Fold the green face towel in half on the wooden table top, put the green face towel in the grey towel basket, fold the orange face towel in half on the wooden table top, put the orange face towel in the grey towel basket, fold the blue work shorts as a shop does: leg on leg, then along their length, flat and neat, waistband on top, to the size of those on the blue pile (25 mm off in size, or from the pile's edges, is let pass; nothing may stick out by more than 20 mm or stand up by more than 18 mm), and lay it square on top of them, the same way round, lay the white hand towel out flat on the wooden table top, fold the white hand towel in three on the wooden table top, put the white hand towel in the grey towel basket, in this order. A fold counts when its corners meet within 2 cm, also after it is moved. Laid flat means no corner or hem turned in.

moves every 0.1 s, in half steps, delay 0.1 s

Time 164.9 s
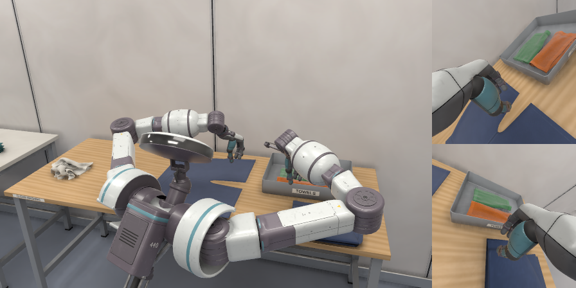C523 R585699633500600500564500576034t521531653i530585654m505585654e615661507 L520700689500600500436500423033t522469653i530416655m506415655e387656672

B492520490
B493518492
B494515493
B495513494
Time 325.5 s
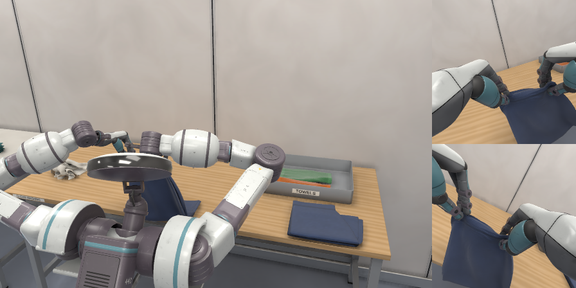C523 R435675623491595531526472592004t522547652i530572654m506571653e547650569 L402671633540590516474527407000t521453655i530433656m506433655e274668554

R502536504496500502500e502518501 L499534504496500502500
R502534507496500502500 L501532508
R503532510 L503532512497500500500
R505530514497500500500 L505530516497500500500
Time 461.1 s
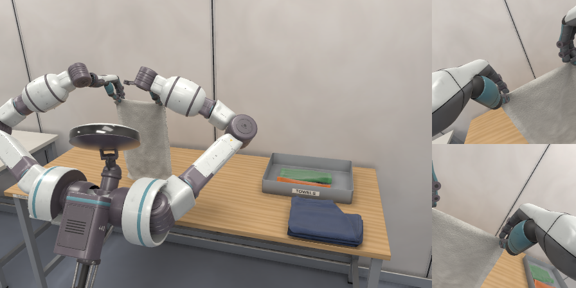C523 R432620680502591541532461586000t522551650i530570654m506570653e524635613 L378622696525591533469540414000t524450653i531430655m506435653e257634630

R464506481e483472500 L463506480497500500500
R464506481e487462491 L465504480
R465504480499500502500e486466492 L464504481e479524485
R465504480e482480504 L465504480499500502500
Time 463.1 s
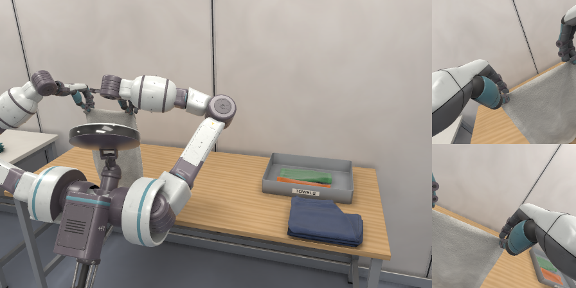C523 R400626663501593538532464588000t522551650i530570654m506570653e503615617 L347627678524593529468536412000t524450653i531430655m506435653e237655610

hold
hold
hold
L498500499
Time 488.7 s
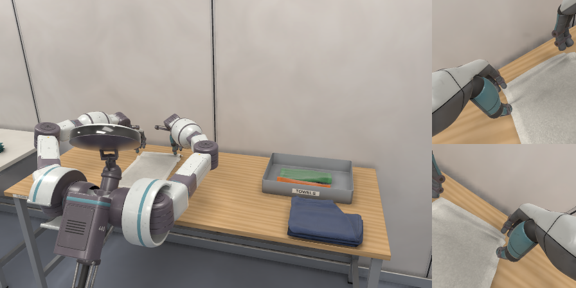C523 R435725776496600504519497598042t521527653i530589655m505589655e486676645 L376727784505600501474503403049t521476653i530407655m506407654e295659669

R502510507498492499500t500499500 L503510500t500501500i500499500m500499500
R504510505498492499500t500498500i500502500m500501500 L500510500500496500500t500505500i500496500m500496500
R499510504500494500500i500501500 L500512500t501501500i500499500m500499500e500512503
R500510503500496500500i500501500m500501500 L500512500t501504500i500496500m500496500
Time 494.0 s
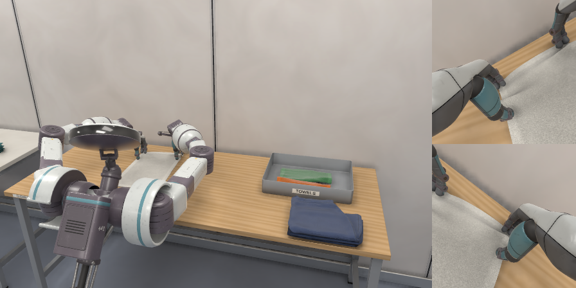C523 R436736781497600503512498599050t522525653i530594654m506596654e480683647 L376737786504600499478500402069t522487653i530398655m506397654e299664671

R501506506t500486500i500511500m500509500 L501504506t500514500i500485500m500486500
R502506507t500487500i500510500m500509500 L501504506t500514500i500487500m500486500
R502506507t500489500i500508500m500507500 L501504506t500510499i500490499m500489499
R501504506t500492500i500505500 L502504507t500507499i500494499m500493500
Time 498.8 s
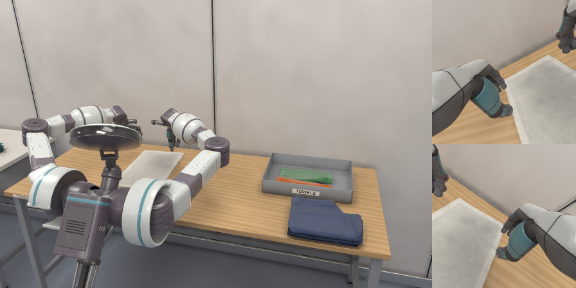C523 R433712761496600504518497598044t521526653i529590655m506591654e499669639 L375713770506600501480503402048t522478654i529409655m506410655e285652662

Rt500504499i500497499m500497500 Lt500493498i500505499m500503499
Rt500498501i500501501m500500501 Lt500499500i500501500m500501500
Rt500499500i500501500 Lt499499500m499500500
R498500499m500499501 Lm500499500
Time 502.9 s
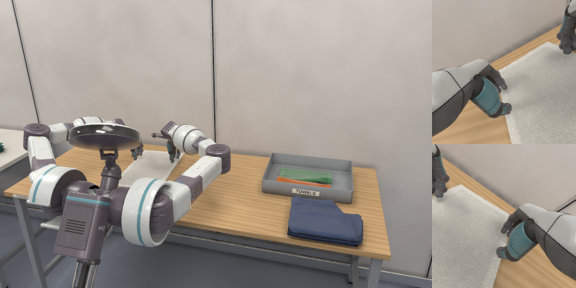C523 R432731760496600503518498598041t521527653i530589654m506589655e500678639 L375733770505600501480502402041t521473653i530412655m506411654e285659663

R500520500 L500522500e499516502
R498516499 L500516500
R500512500 L499512502
hold
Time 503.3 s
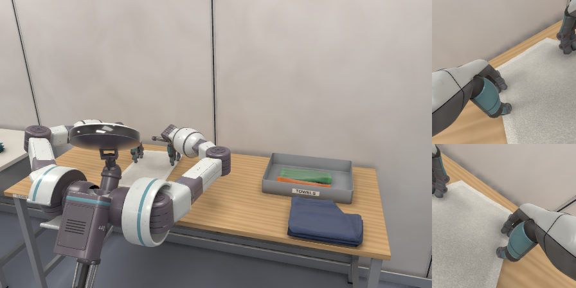C523 R432736760496600503518498598041t521527653i530589654m506589655e500681639 L375737770506600501480502402041t521473653i530412655m506411654e285661664

Lt500499500
R500506500
hold
Rt500501500m500499500 Lt500498500i500501499m500501500
R500506500t500502500 L498506499t500497500i500503499
R500506497t501508499i500496500m500497500 L500506497t501492499i500506499m500502500
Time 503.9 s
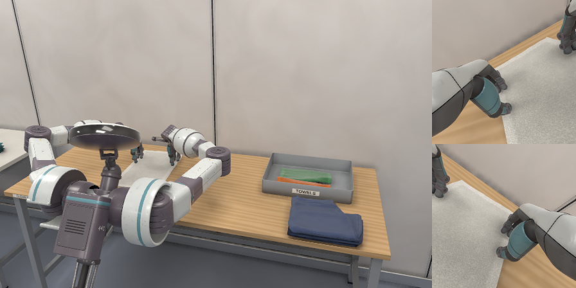C523 R432736760496600503518497598041t521528653i530589654m506588654e500681639 L375737770506600501480502402041t521473653i530412655m506412654e285661664

R500506497t501514498i500492499m500495499 L500506497t501487498i499509499m500504499
R500506497t502516496i500490498m500494498 L500506497t501484497i499510498m500505499
R500506497t501513497i500491498m500494499 Lt501487497i500508498m500506499
R501504496t501509498i500493499m500495499 L500504497t501491498i500506499m500505499
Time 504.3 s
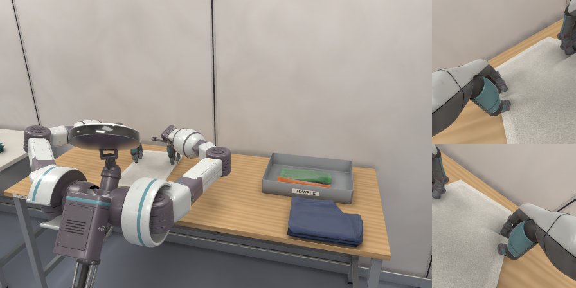C523 R432736760496600503518497598024t522539651i530582653m506584653e500681639 L375738769505600501480503402023t522462652i529421653m506415654e285661664

R501504496 L498504496t500494499i500505500m500504500
R498504496t500504500i500496500m500497500 L498502496i500504500m500504500
R498504496t500504499i500496499m500497500 L498502496t500496499i500504499m500504500
Rt500504499i500496499m500496500 Lt500496499i500504499m500504499
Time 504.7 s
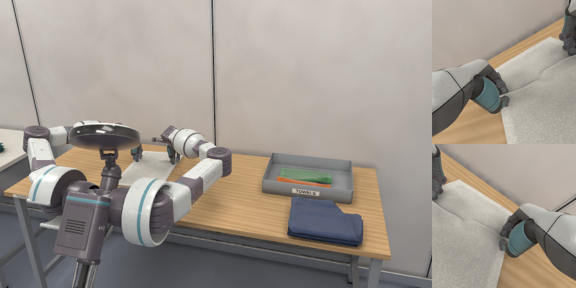C523 R432736759496600504518497598011t523547650i530576653m506580652e501681639 L374738769506600502480503402010t523453650i530427652m506420653e284661663

R500504497t500504499i500496499m500496500 L500502497t500495499i500504499m500504499
R498502496 L500502497i500504499
R499502494t500504499i500496499m500497500 L498502496t500495499i500504499m500503500
R499504494 L498502496i500505499
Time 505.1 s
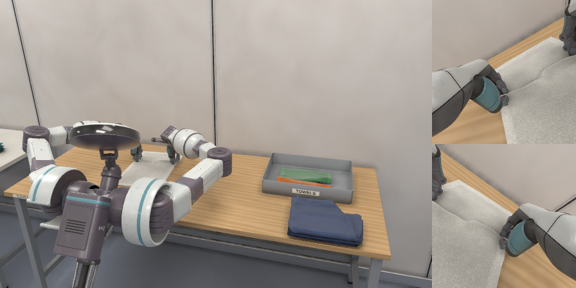C523 R432736758496600504518497598005t523550649i530574652m506575653e501681638 L374738768506600502480503402004t523452650i530429652m506424652e284661663

Rt500504499i500495499 Lt500495499m500503500
R498504496m500498500 L500504497t500494499i500506499
R498504496t500504499 L500504497
R498504496t500505499i500495499m500498500 L498504496t500493498i500506498m500503499
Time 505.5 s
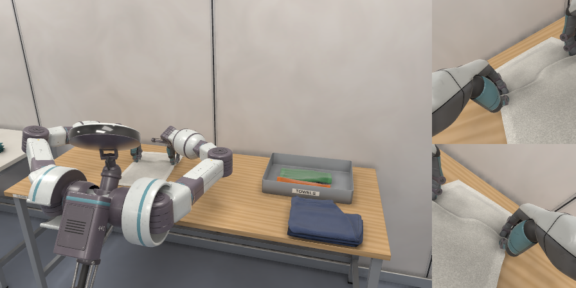C523 R432736757496600504518497598004t523550650i530573653m506574653e502681638 L374738767506600502480503402003t523451651i530430653m506426653e283661663

R498504496m500498500 L498504496t500492498i500507498m500504500
R498504496i500494499 L498504496
R498506496t500506498m500497499 L500504497
Ri499493498 L500506497t500491497i499509498m500504499
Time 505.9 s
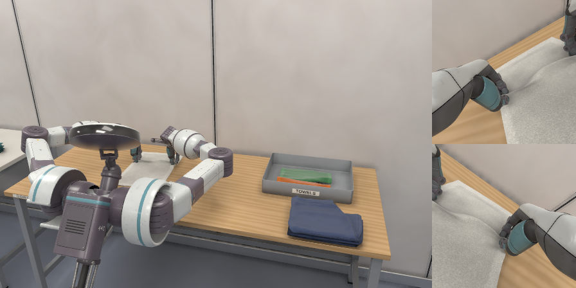C523 R431736756496600504518497598003t523550650i530573653m506573653e502681638 L374738766506600502480503402002t523451651i530430653m506427653e282661662

R500506497t500507498m500497499
Lm500504499
Ri500493498 Lt500489497i500509497m500504499
Rm500498500
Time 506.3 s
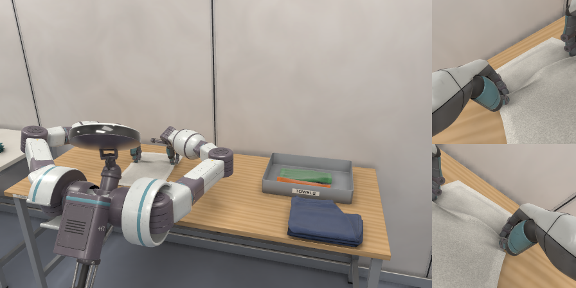C523 R431736756496600504518497598001t523551650i529573654m506571652e503681638 L374738766506600502480503402001t523452652i530431654m506429653e282661662

Li500509497m500504499
Rt500507498 L500506500t500488496i500510497
Ri500492498m500498500 Lm500504499
Rt500508498 Li500511496
R500504500m500497499 L500506500
R500500500t500509497i500491497e504492498 L500500500t500487496i499511496
R501494498500502503500m500496499e507490498 L501492498
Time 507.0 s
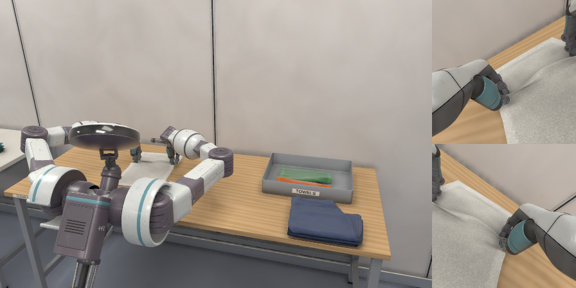C523 R431736756496600504518497598000t523551651i530573654m506570653e503681638 L374738766506600502480503402000t523451652i530431654m506432653e282661662

R502482497 L500482497500498497500m500503499
R501472496 L501472496501498496500
R500468493502502501500 L500470490i500512496
R500472490t501509497 L498470489t500487495
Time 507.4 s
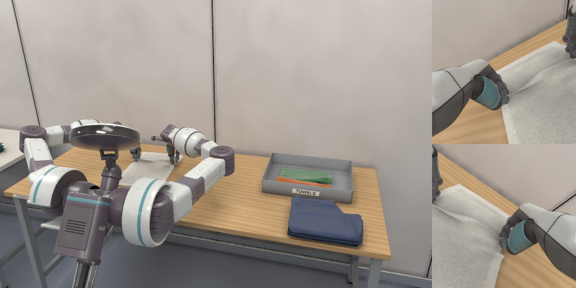C523 R431732755494600504519497598000t522551651i530572654m506568653e504679637 L374734765507600502481503402000t523451652i530431655m506433653e281660661

R499472487 L497472488
R496474485i500491497 L498474486m501502500
R496474482 L496476482
R495476479 L495474479
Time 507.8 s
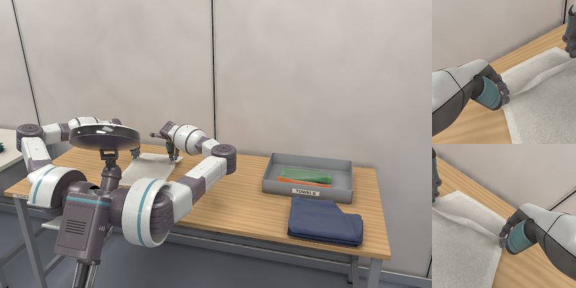C523 R431726752494600505520496598000t523552651i530572654m506568653e506677636 L373728762507600502481503402000t523451652i530431655m506434653e279658659

R495476479t500509497e510480493 L497474478i499512496m500502499
R495476479 L497476478t500486495
R495474479 L494476481
R495476479i499490497 L494476481
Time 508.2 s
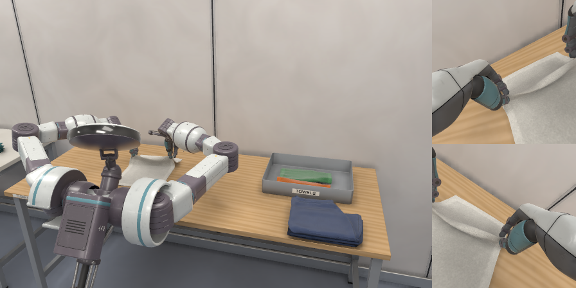C523 R430721748494600505520496598000t523552651i530572654m506568653e508673634 L372723757507600502481503402000t523451652i530432655m506434653e276655657

R497476480 L497476480
R497476480 L498476479e484502488
R497476480t500510497 L497476480e484502488
R497476480m501498500 L494478481500500500500e483494485
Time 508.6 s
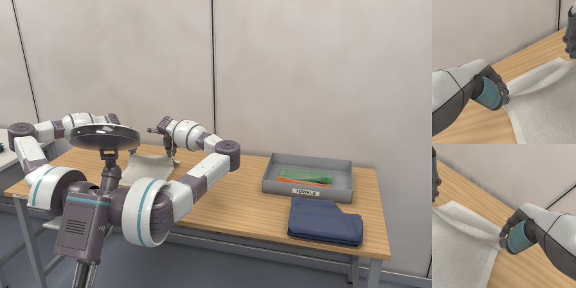C523 R429716744494600505520496598000t523551651i530572654m506568653e510671633 L372718753508600502481503402000t523452652i530432655m506434653e273654654

R495476479 L497476480e488492489
R495478479500498500500m500497499 L497476480e487494488
R494476481t500510496i500489496 L497476480
R495478479500500500500 L494480478500500500500
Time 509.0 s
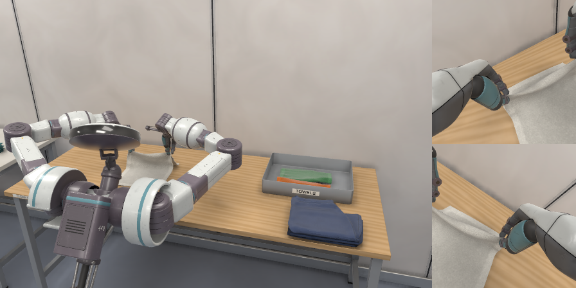C523 R429712740494600505519496598000t523552651i530572654m506568653e512668632 L371713750508600502481504402000t523451652i530432655m506434653e270653652

R495476479 L495476479
R497476478501500498500 L497476478
R497478478e509482491 L495478479502500501500
R497478478e509484491 L495478479
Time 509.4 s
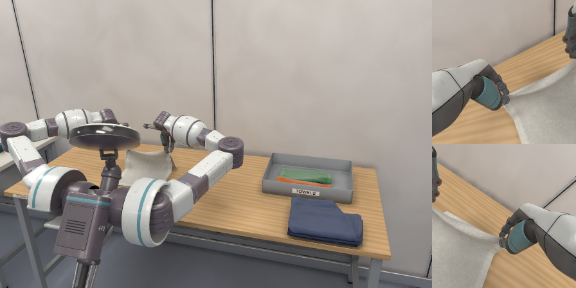C523 R428706735494600506519495598000t523552651i531572654m505568653e514666630 L370708745508600503481504402000t523451652i530432655m506434653e267652649

R495478479500500500500e509486491 L494478478
R495474479502500501500e509484491 L495476476501500498500
R497474478503500500500 L495474476
R497474478 L497472478503500500500
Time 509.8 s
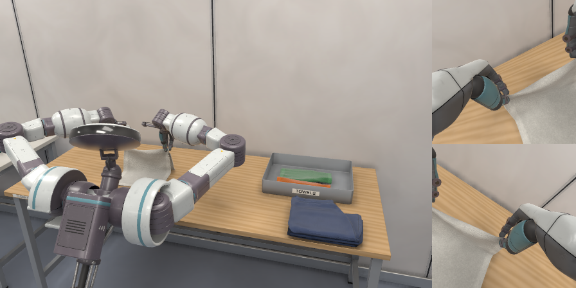C523 R427701731494600507519494598000t523552651i531572654m505568653e516663628 L369703740508600504481506402000t523451652i530432655m506434653e264651646

R495476476 L497474478
R495478476503500500500 L495478476503502500500
R495484476 L495484476
R496490475 L494492474503500500500
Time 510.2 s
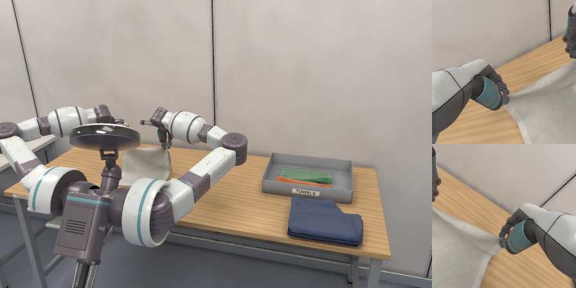C523 R426697726495599509519492598000t523552651i531572654m505568653e517660627 L368698735508599506481508402000t523451652i530431655m506434653e261650643

R494498474503500500500 L494498474
R494506471 L494504471503500500500
R494512471504500498500e513498489 L495510469506500499500
R494516471504500498500 L494516471506500499500
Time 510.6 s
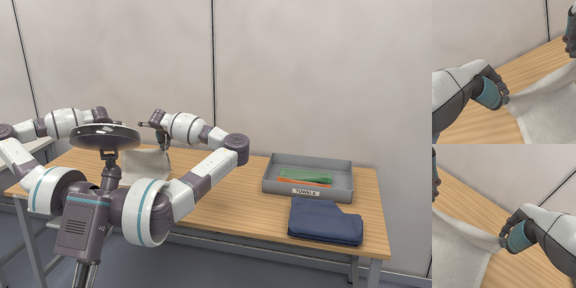C523 R425697720495599511519490598000t523552651i531572654m505568653e520660625 L367698730509599509481510402000t523451652i530431655m506434653e258651640

R494516471506500499500 L494520474504500498500e481522486
R494520474 L494522474503500500500
R497520478503500500500 L495522476503500500500
R495522479503500500500 L497520480503500500500
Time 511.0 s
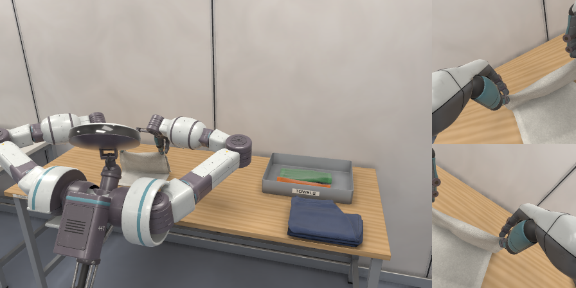C523 R424700714496599515519486597000t523552651i531572654m505568653e522661623 L366702724509599512481514403000t523451652i530431655m506434653e254654636

R497524480503500500500 L497522480503500500500
R497526480 L496524482
R496526485501500498500 L497526483503500500500
R497522488503500500500 L497524488
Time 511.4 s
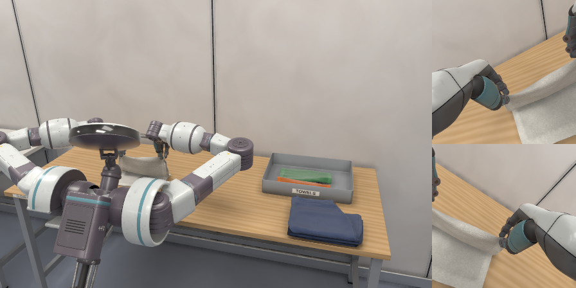C523 R423705710496599517519484597000t523552651i531572654m505568653e524664622 L365707720510598514481516403000t523451652i530431655m506434653e252657634

R499516492e505502496 L497518490
R499512494 L498512496
R500506497 L500506497
hold
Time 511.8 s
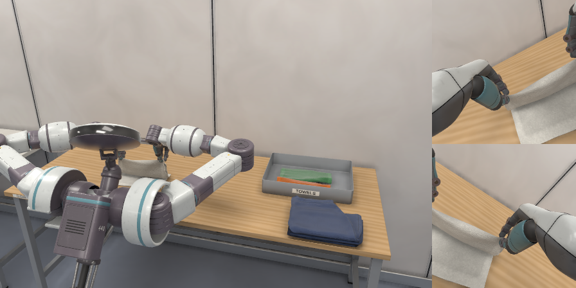C523 R423709709496598518519483597000t523552651i531572654m505568653e525665622 L365710719510598515481517403000t523451652i530431655m506434653e250659633

hold
hold
R499496502 L500496503
R500490503 L501490506
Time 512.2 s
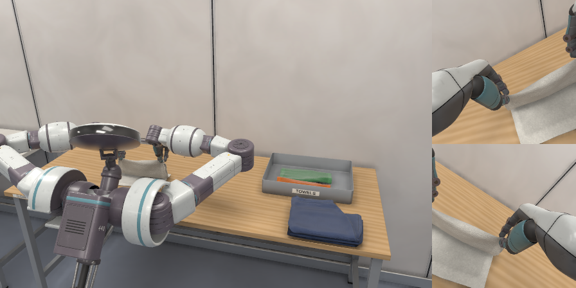C523 R423709709496598518519483597000t523552651i531572654m505568653e525665622 L365710719510598515481517403000t523451652i530431655m506434653e250659633

R502484507498500499500 L502484507497500500500
R503480510497500500500 L503480510
R502478511496500502500 L502476511497500500500
R501478513496500502500 L502478511497500500500
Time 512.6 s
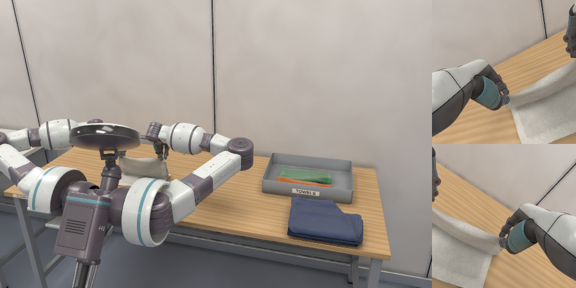C523 R423705710496599516519485597000t523552651i531572654m505568653e524664622 L365707720510599514481515403000t523451652i530431655m506434653e251657634

R501478513497500500500 L503478512496500502500
R502480514496500499500 L503480512494500501500
R504482515 L502480514
R504482515497500500500 L501482516497500500500
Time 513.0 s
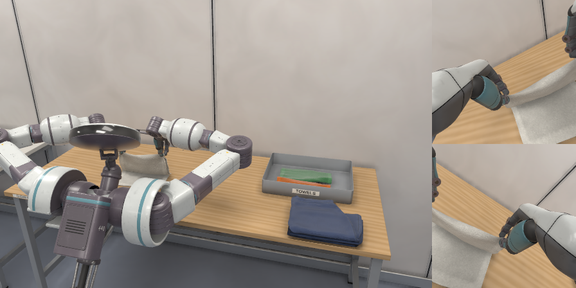C523 R423701713496599513519488597000t523552651i531572654m505568653e523662623 L366703723509599510481512403000t523451652i530431655m506434653e253654635

R504482515497500500500e493484502 L504482515497500500500
R504482515496500502500 L505482516497500500500
R504482518 L504484518497500500500
R504484518497500500500 L501486518496500502500
